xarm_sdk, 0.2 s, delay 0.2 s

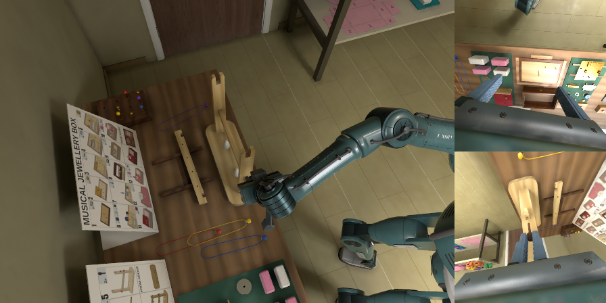R 621 -69 267, 31 -49 -82, 85 52 1, 11. L 329 325 244, 13 5 -99, -35 94 0, 110. Base. Camera 609 253 1097, 11 -43 -90, -98 -21 -2
right.set_servo_cartesian([620.6, -69.3, 267.0, 179.2, 35.3, 121.1])
right.set_gripper_position(88)
left.set_servo_cartesian([328.7, 324.8, 244.3, -179.9, 8.2, -159.6])
left.set_gripper_position(850)
base.move(0.0, 0.0, 0.0)

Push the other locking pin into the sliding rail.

right.set_servo_cartesian([626.3, -84.5, 247.2, 180.1, 35.3, 120.6])
right.set_gripper_position(3)
left.set_servo_cartesian([328.6, 324.8, 244.1, -180.0, 8.2, -159.6])
base.move(0.2, 0.0, 0.0)
